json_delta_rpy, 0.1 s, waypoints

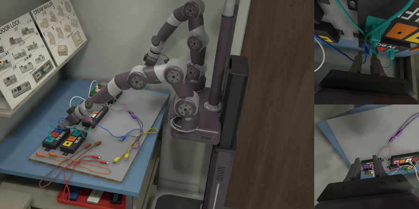R 334 -259 208, 25 -2 -97, 8 100 0, 36. L 660 182 90, 75 -6 -66, 8 100 0, 27. Base. Camera -19 1512 1074, 14 -85 -51, -98 -19 6

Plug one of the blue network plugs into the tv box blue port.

{"right": {"position": {"x": 1.2, "y": -0.2, "z": -0.7}, "rotation": {"roll": 0.3, "pitch": -0.3, "yaw": -0.1}}, "left": {"position": {"x": 11.8, "y": -0.9, "z": -5.5}, "rotation": {"roll": -0.1, "pitch": 1.1, "yaw": 0.3}}, "base": {"forward": 0.1, "left": -0.1, "turn_left": 0.0}}
